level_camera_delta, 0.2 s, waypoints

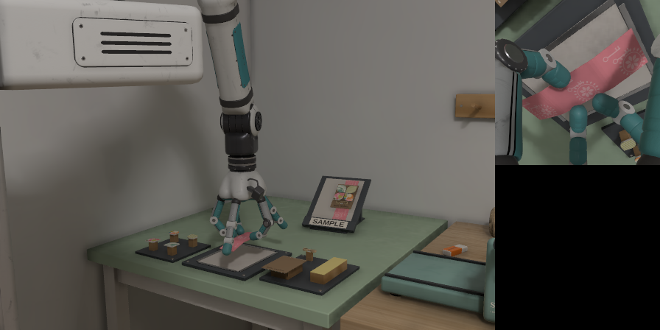R -15 348 1120, 0 100 0, -81 0 58, 31, tips 0 -24 133, 105 -34 136, 13 19 133, -13 19 133, -105 -34 136. Base. Camera 404, 0 17 99, 100 2 0

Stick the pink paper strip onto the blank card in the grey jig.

R500508500500501500485t500503498i503499497m499498499r501498499l497499497 B500500500
